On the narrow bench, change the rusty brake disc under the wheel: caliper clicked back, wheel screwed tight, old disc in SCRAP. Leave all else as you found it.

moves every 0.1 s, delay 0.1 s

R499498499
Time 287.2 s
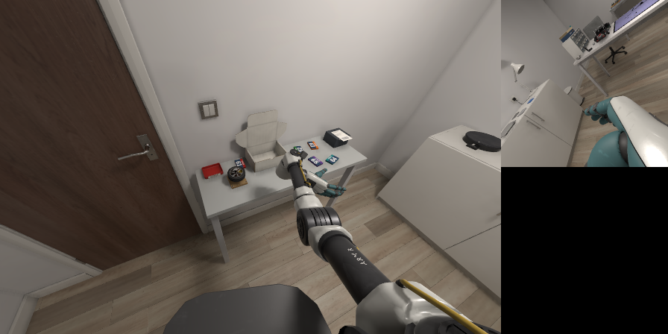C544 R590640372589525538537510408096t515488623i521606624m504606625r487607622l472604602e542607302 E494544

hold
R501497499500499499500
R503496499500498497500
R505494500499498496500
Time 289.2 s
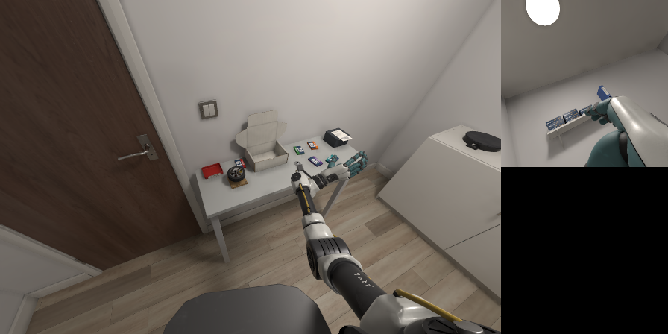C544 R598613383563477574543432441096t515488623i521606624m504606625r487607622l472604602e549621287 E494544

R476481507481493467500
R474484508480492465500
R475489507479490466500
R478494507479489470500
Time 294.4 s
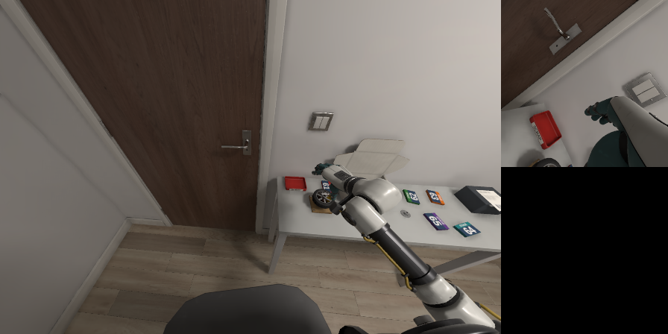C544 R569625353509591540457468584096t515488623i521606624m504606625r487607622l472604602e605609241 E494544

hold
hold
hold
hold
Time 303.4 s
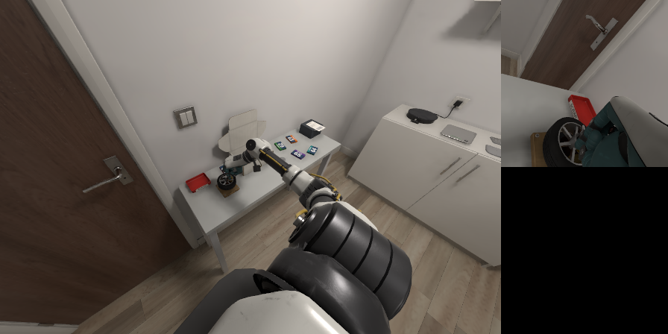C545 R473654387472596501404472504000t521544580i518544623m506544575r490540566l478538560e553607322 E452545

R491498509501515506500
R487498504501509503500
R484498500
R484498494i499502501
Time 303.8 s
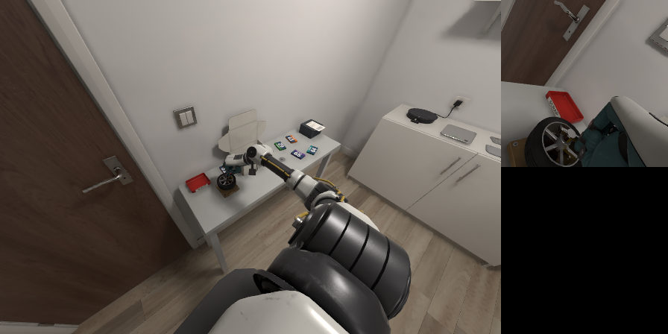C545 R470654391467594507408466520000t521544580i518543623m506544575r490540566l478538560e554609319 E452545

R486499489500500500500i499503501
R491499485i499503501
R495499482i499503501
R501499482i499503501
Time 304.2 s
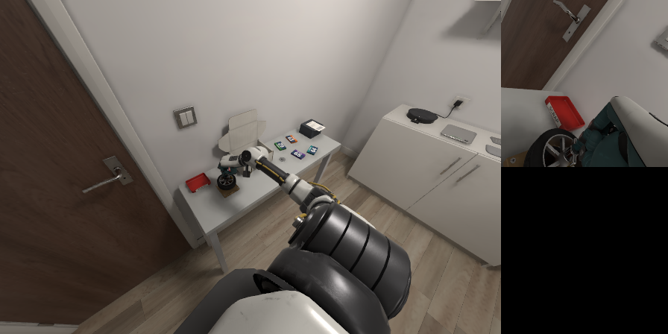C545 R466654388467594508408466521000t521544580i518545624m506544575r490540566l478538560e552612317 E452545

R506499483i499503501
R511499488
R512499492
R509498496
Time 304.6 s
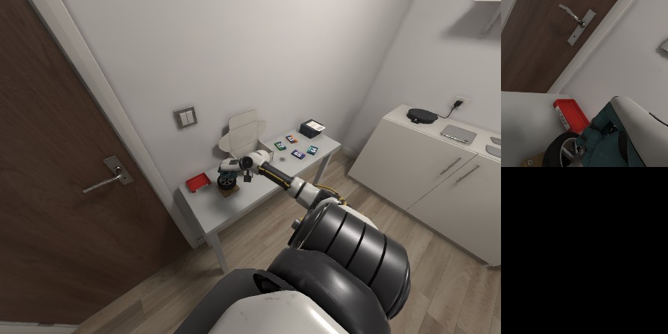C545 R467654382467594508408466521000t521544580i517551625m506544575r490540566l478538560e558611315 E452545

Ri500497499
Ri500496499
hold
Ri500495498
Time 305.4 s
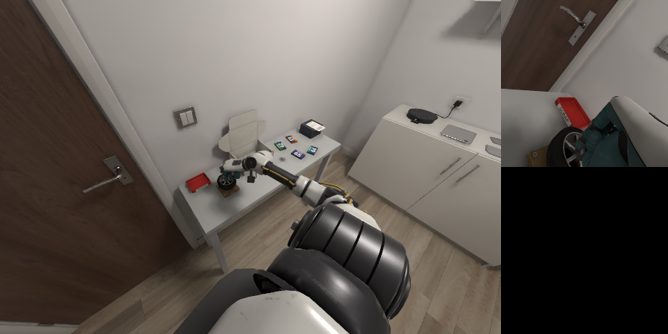C545 R470654382467594508408466520000t521544580i518546624m506544575r490540566l478538560e561608316 E452545

R508499513500500500500
R503498516
R497498516
R491498514
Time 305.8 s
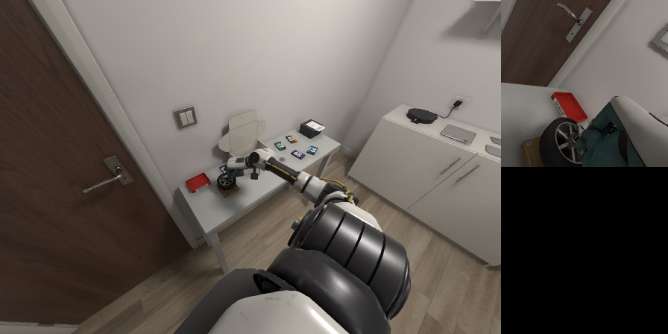C545 R473654387467594507408466520000t521544580i518545624m506544575r490540566l478538560e560606318 E452545

R487498508
R484497503i499502501
R484498497
R486498491i499504501
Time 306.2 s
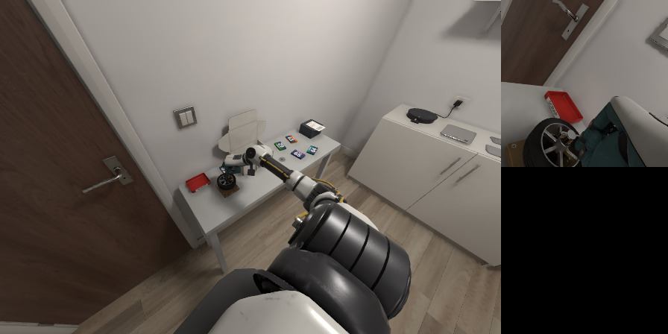C545 R469654391467594507408466520000t521544580i518543623m506544575r490540566l478538560e552610319 E452545

R489498487i499505502
R493498483i499504502
R498499482
R505499483i499502501
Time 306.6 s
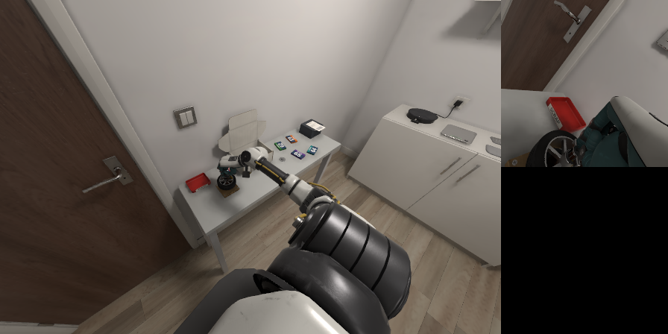C545 R465654386467594508408466521000t521544580i517548625m506544575r490540566l478538560e553612316 E452545

R509499486
R513498491
R514498497i499501500
R515498503i500499500
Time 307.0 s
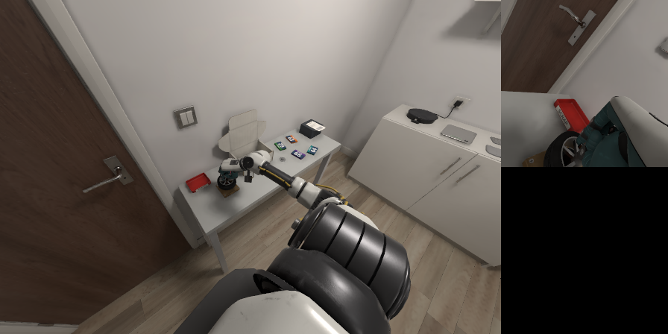C545 R469654382467594507408466521000t521544580i516554626m506544575r490540566l478538560e560609315 E452545

R512498509i500497499
R509498514i500496499
R505498519
R502498524i500494498
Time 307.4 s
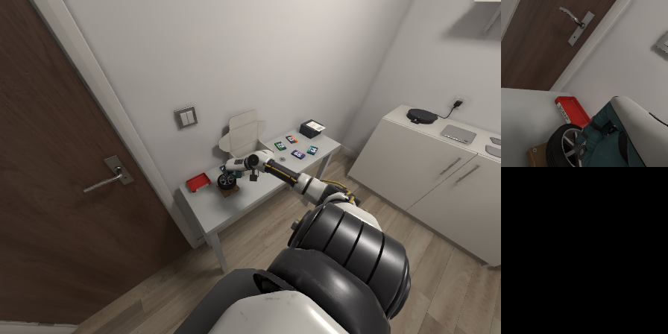C545 R472654384466594505408465520000t521544580i517554626m506544575r490540566l478538560e561607319 E452545

R498498527i499495498
R491500520i499498499
R485499507i500498499
R482497497
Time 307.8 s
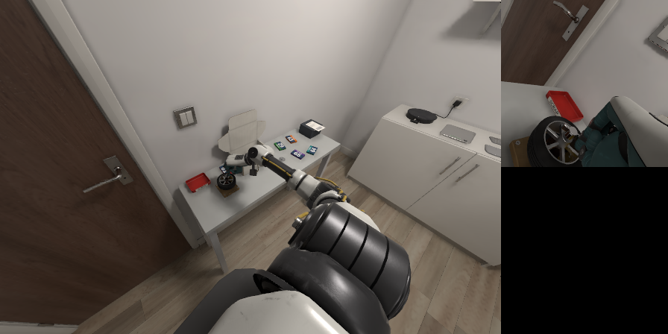C545 R471654391466594507408466521000t521544580i518543622m506544575r490540566l478538560e553609319 E452545

R484496490i499502501
R487497486i499503502
R492498484i499503501
R497498482i499504501
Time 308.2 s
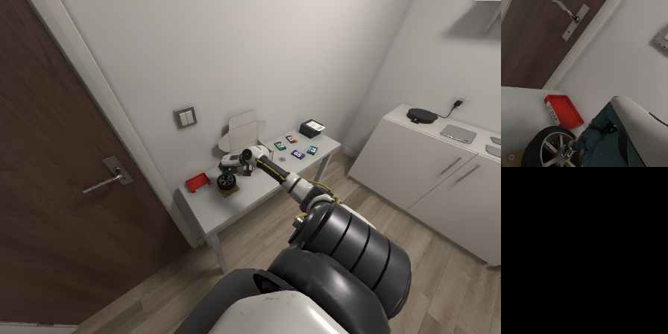C545 R466654389467594508408466520000t521544580i518543623m506544575r490540566l478538560e551612318 E452545

R503499483i499503500
R508499485i499503500
R511499489i499504501
R514499494
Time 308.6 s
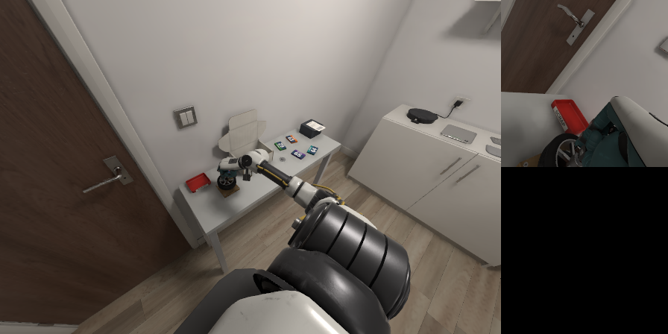C545 R466654383467594508408466520000t521544580i517547624m506544575r490540566l478538560e556611315 E452545

R514498501i499504501
R514498507
R510498511
R506498515
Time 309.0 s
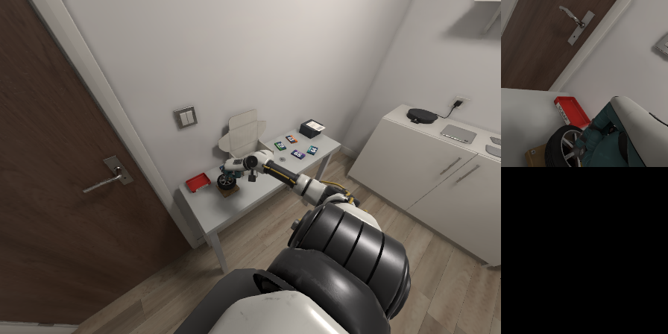C545 R472654383466594507408466520000t521544580i517549625m506544575r490540566l478538560e562607316 E452545

R500498516
R495498516
R490498512
R486498507
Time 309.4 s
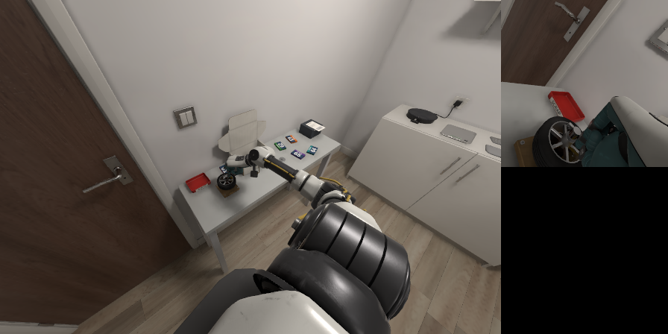C545 R473654389467594507408466520000t521544580i517546624m506544575r490540566l478538560e558607319 E452545

R485498501
R484498495
R487498490
R489498486i498506502
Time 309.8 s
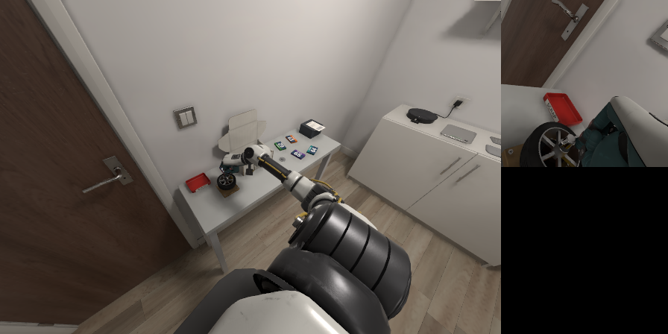C545 R468654391467594507408466520000t521544580i517546624m506544575r490540566l478538560e552610319 E452545

R494498483
R500499482i498505501
R506499484i499501500
R510499488
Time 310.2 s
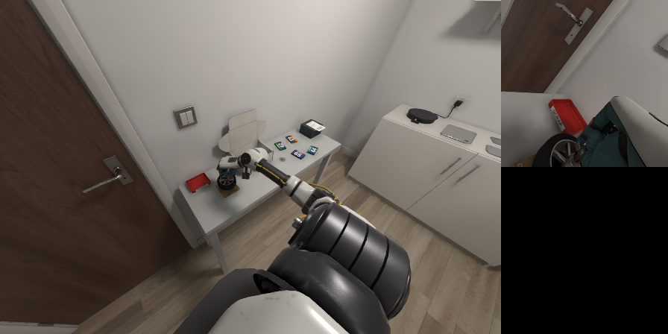C545 R465654385467594508408466521000t521544580i516553626m506544575r490540566l478538560e554612316 E452545

R513498493i500499500
R514497498i500499500
R513498503i500499500
R510499508
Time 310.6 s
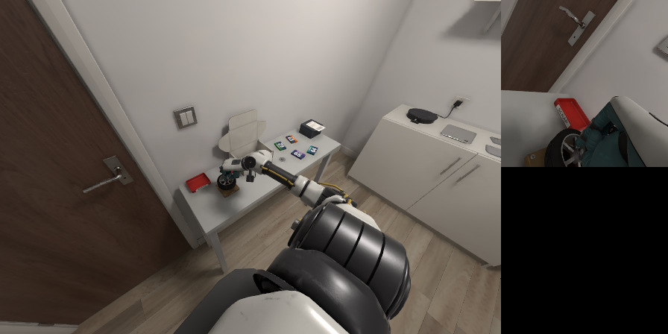C545 R471654382467594508408466521000t521544580i517549625m506544575r490540566l478538560e562607316 E452545

R507499513
R503498515
R498498515
R493498512
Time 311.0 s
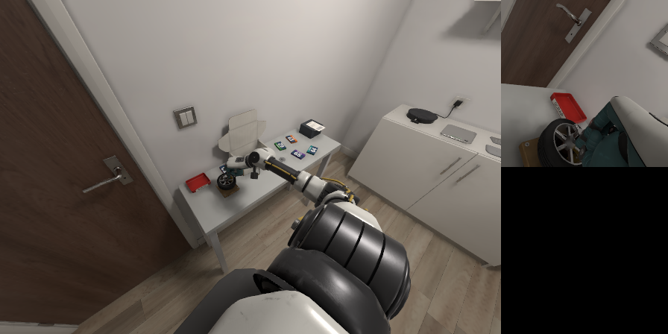C545 R473654387466594507408466521000t521544580i517548625m506544575r490540566l478538560e561606318 E452545

R489498508
R486498504
R485499498
R486498493
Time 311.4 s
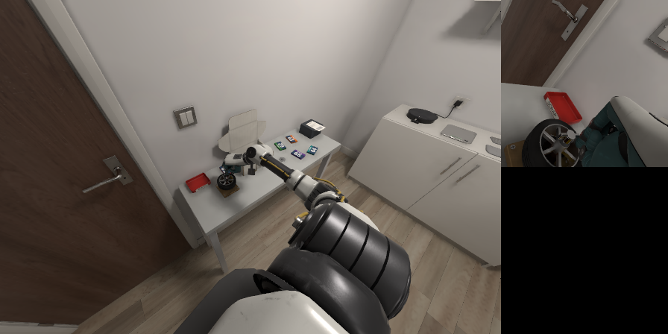C545 R470654391466594507408466520000t521544580i517548625m506544575r490540566l478538560e554609319 E452545

R489498488
R492498485
R498499483
R503498484
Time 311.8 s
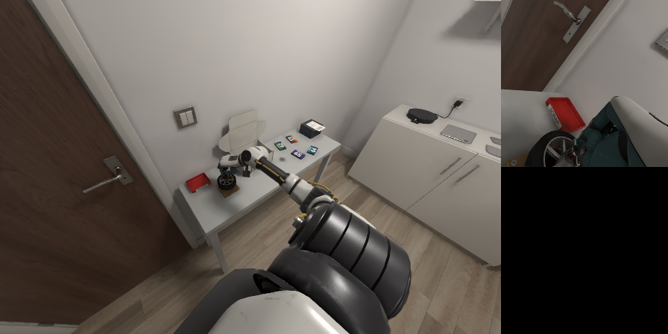C545 R465654388467594507408466521000t521544580i517548625m506544575r490540566l478538560e552612317 E452545

R505493487
R503485492
R502477498
R504472505
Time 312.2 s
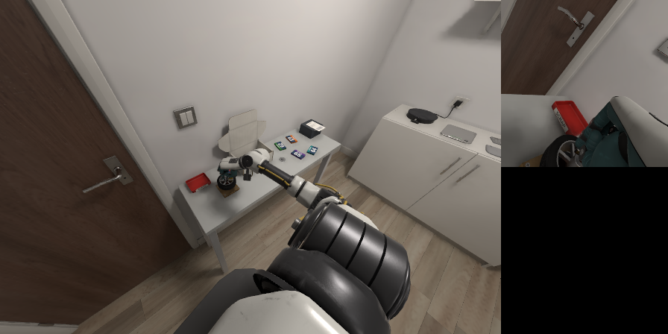C545 R467651383467594508408466521000t521544580i517548625m506544575r490540566l478538560e557610316 E452545

R504476507
R502486504
hold
hold
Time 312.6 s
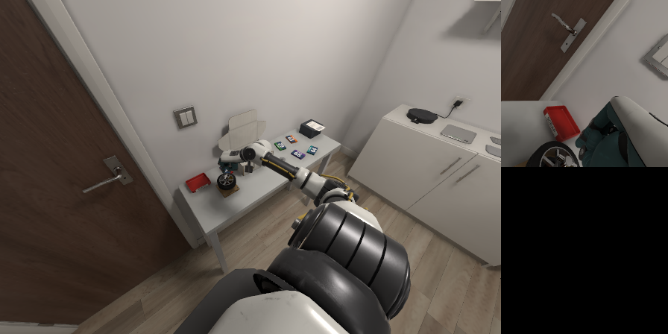C545 R468643385467594508408466521000t521544580i517548625m506544575r490540566l478538560e561604320 E452545

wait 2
R500499499t500500502i500503501
Rt499498518i499517504m500500511
Rt497481538i501536504m499509531
Rt496458540i502543500m499537546
Rt496448524i505534498m501559537l501501500
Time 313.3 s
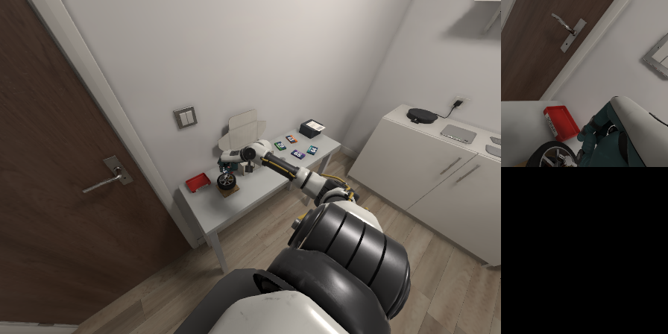C545 R468643385466594507408466520000t519541600i516566629m506544589r490540566l478538560e561604320 E452545

Rt498464506i506524495m501545517
Rt499483498m501526502
Rt499494498m500511499
Ri501506498
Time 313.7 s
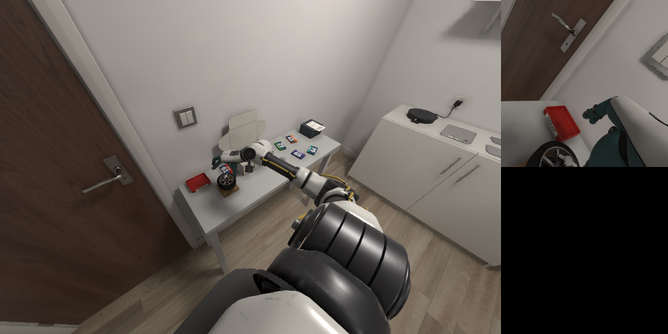C545 R468643385467594507408466520095t516491624i523600626m506601625r490540566l479539560e561604320 E452545

hold
hold
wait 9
R499499499500500498500t500508501i500497500m500495500
R499500500499500496500t500517501i500489500m500487500
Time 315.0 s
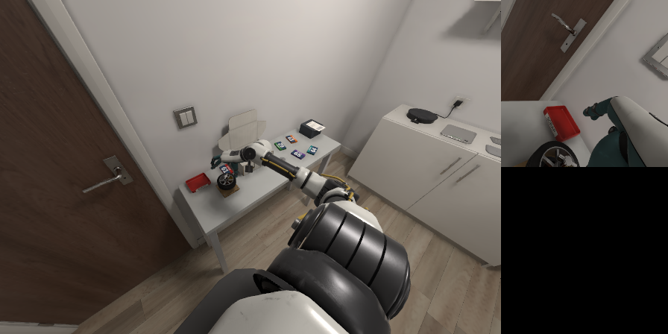C545 R468643385467594507408466520096t515488623i523603625m506606625r490540566l479539560e561604320 E452545

R499501500498500493500t500516501m500487500
R499503501498499491500t500513500i501494498m500488500
R498504501498499488500t500514500i501492499m500488500
R498505501498499487500t500514500i500488500m500488500
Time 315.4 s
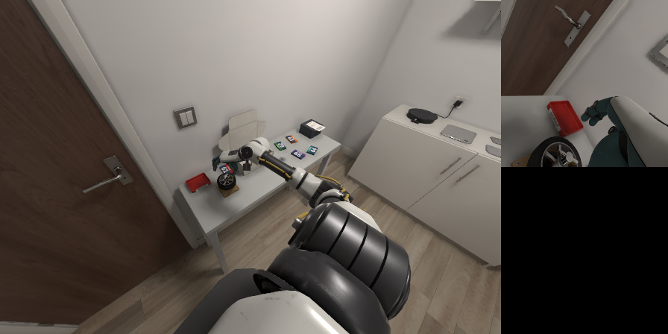C545 R468644385475597505406474521071t515506624i523592625m506592625r490540566l479539560e556607320 E452545

R498506500497499487500t500513500i500487500m500488500
R499507501497499488500t500510500i500487500m500488500
R499507501498499490500t500508500i500488500m500488500
R499507500499499492500t500499500i500499500m500499500
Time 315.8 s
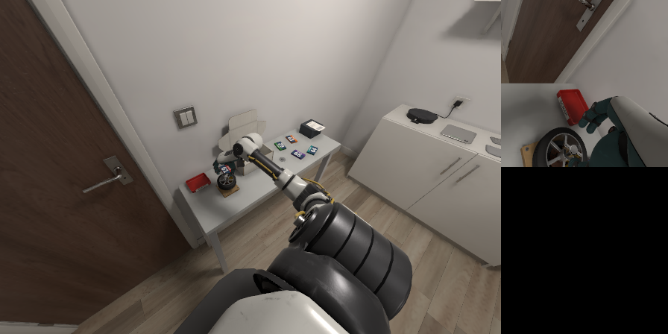C545 R469648386493600501402494520037t515523624i524575625m506574625r490540566l479539560e543612321 E452545

R499507499500500495500t501504499i500498500m500498499r500500498l500500499
R500506499500500497500t501500500m500499500r500500499l501500500
R500505499t501505499i500495499m500495499r500500499l500500499
R500504499t500508498i499494499m500494499r500500497l500500497
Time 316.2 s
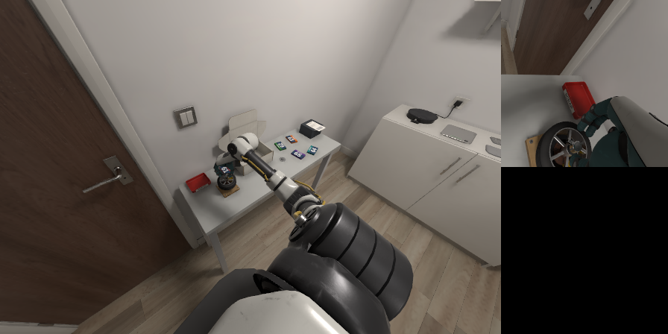C545 R469651386500600500402500519031t515525624i524571625m506571625r490540565l479539559e539614320 E452545

R500503499t499500500i500500501m500501500r500500501l500500501
R500501498t500502500i500499500m501500500r500500501l501500500
Rt500497501i500501500m500501501r500500502l501500502
Rt500503500i500498500m500497500r500500499l500500499
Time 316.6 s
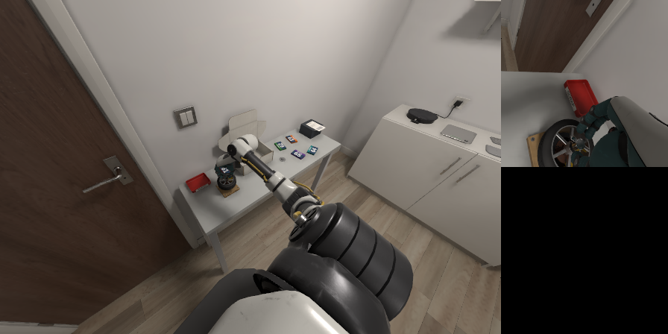C545 R469653386500600500402500519025t515528623i524569625m506569624r490540565l479539559e539615319 E452545

Rt500499500i500500501m500501500r500500501l500500501
Rt500505499i500497499m500499499r500500499l500500499
R500499499t500497501i500499500m500500501r500500501l500500501
Rt500501501i500495500m500497501
Rt500501501i500497501m500497501
Rt500504500i500495500m500495500
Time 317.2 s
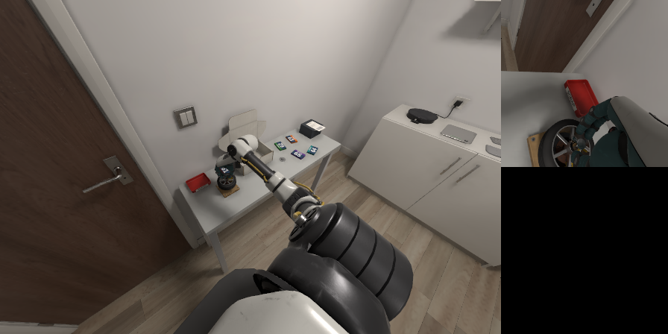C545 R469653386500600500402500519021t515529624i524564625m506566625r490540566l478539559e539615319 E452545

Rt500504500i500495500m500495500
Rt500504500i500494500m500495500
Rt500504500i500495500m500495500
Rt500499500i500494500m500495500
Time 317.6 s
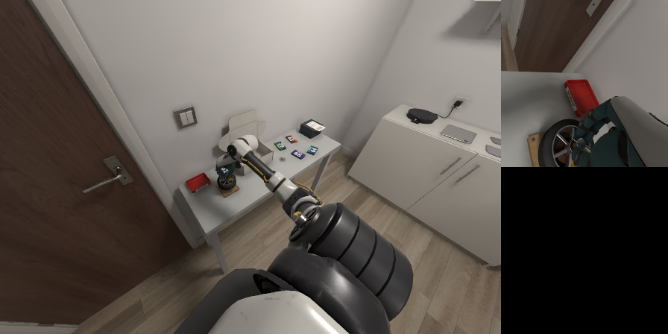C545 R469653386500600500402500519011t515533625i524558626m506560625r490540566l478539560e539615319 E452545

Ri500499500m500495500
Ri500500499m500495500
Rt500502499i500497499m500499499
Rt500507498i499494498m500499498r500500499l501500499
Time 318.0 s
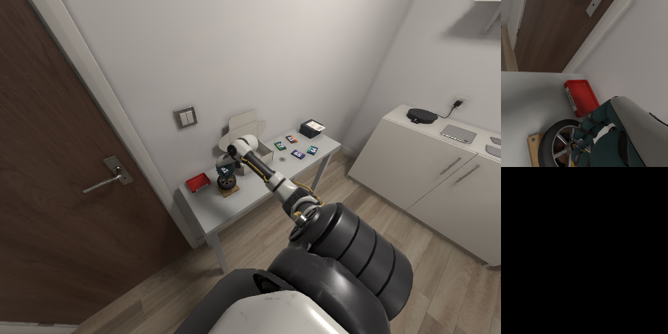C545 R469653386500600500402500519010t515531625i524557626m506555626r490540566l478539560e539615319 E452545

Rt501511497i499492498m500497498r500500497l501500497
R500498499500496500500
R499497499500489500500r500500497l501500497
R499496499500484500500r500500497l501500498
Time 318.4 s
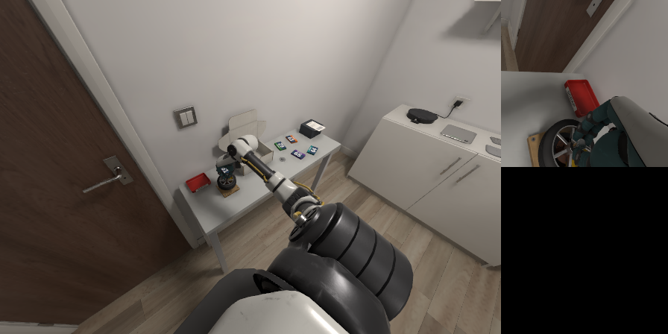C545 R469653386500600500402500518007t515533624i525555626m506556625r490540564l479539557e538615320 E452545

R500494499500483500500r500500497l501500498
R500493499500486500500r500500497l500500498
R500491499500490500500
R500492498500495500500m499496498r500501497l500500498
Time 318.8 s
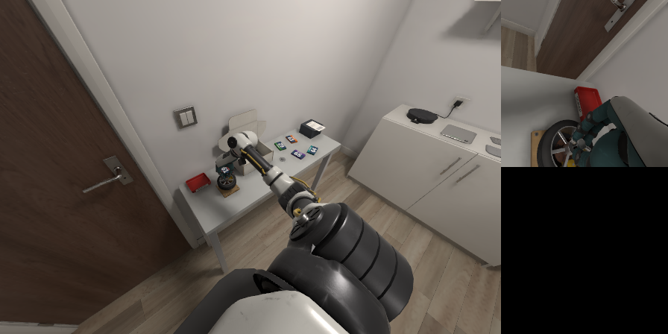C545 R469652386500600500400500494007t515533624i525555626m506556625r490540560l479539554e534611324 E452545

hold
hold
Rr500501499l500501499
hold
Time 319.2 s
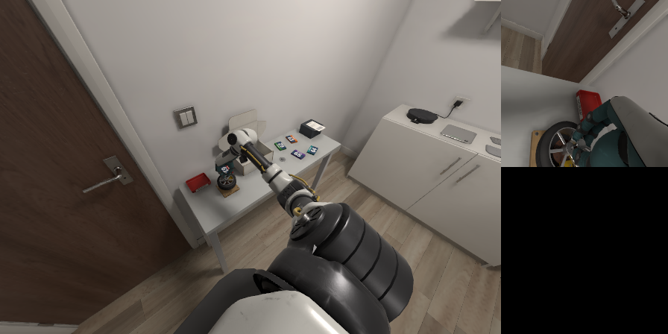C545 R469650386500600500400500492006t515533624i525555626m506555625r490541557l479540552e534611324 E452545

R500498498
R500495491500502500500i498494498r499501499l500501499
R500494481499504500500
R500500469498506500500
R500510460497508499500t502509498r500502499l500501500
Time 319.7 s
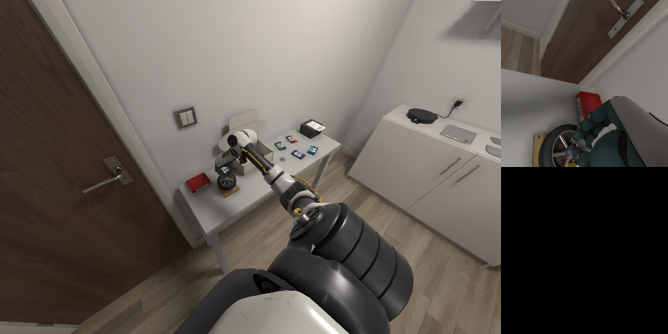C545 R469649383500600499400500494006t515533624i524555626m506555625r490542556l478541551e537612322 E452545

R495520455498509499500
R491525456499510500500
R492532464501511500500t502511496i498493497
R496535473502511500500t502509498i498494498m501497499
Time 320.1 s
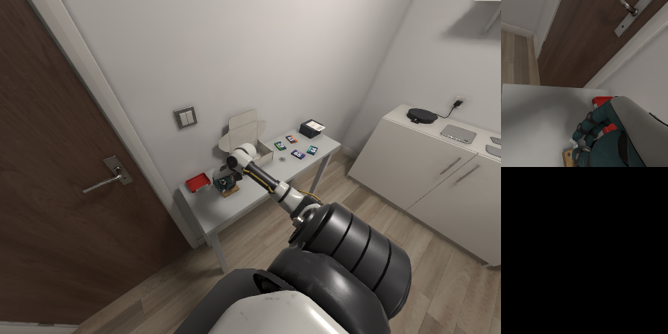C545 R467658365500600497400501509006t515533624i524555626m506555625r490543556l478542551e545622308 E452545

R497533477502510500500
R498526479502507501500m500497499
R499519486502504500500t501509497i498493497
R499514493
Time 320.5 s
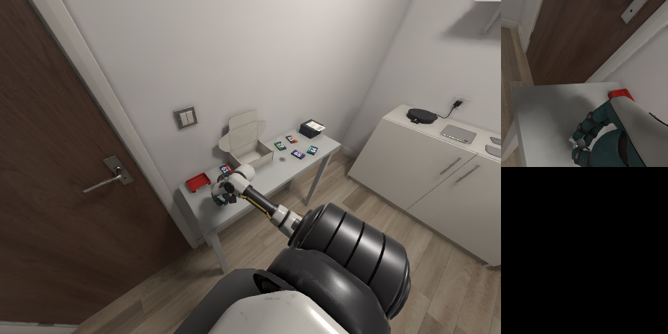C545 R466670357500600499402500520007t515533625i524555626m507555625r490543556l478542551e544628297 E452545

R499507498
hold
hold
hold
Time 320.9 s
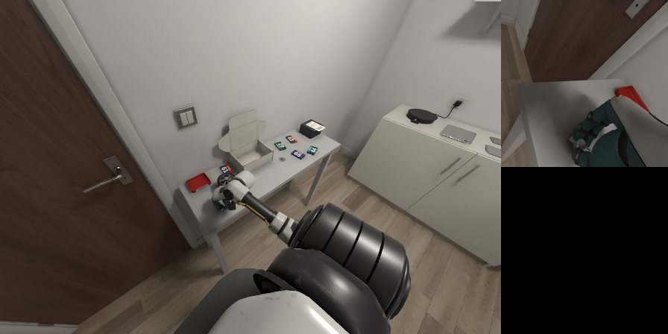C545 R466674355500600500402500521007t515533624i524555626m506555625r490543556l478542551e543629294 E452545

hold
hold
R499499500
hold
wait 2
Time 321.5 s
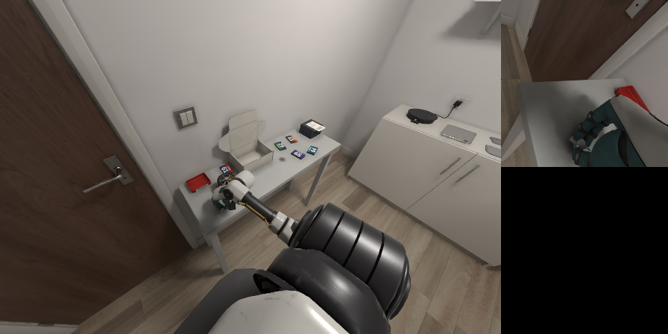C545 R466674356500600500402500521007t515533624i524555625m506555625r490543556l478542551e543629294 E452545

Rt501505499i499497499m500499499
Rt500501500i500500501m500499500
Rt500498500i500502500m500502500
Rt500496500i500504500m500504500
